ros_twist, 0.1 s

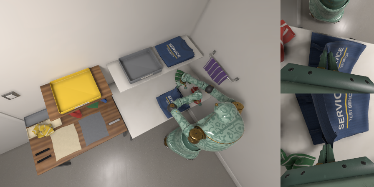R 580 -46 879, 1 14 -99, 5 99 14, 2. L 366 -32 877, 1 13 -99, 5 99 13, 6. Base. Camera 224 781 2344, 31 -26 -92, -50 -86 7

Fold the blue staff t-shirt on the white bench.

right_twist: {linear: {x: 0.006, y: -0.033, z: -0.071}, angular: {x: 0.17, y: -0.01, z: -0.04}}
right_gripper: {position: 0.002}
left_twist: {linear: {x: -0.008, y: -0.046, z: -0.065}, angular: {x: 0.15, y: 0.01, z: -0.02}}
left_gripper: {position: 0.008}
cmd_vel: {linear: {x: 0.000, y: 0.000}, angular: {z: 0.00}}
